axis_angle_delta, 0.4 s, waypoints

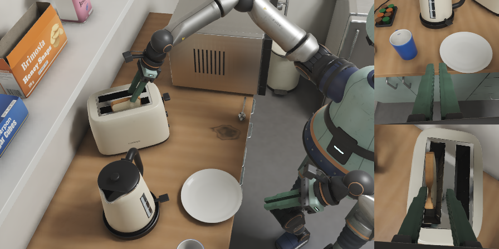R 559 -516 232, 48 -22 -85, -29 -95 8, 30. L 435 32 200, 59 -54 -59, -68 -74 0, 7. Camera 825 357 1084, -31 -58 -75, -85 53 -6

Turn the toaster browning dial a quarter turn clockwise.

right position: -6.8 2.3 2.1; rotation: -0.99 0.11 0.13 5.9; gripper: 3.7
left position: -0.1 0.0 0.0; gripper: 0.9
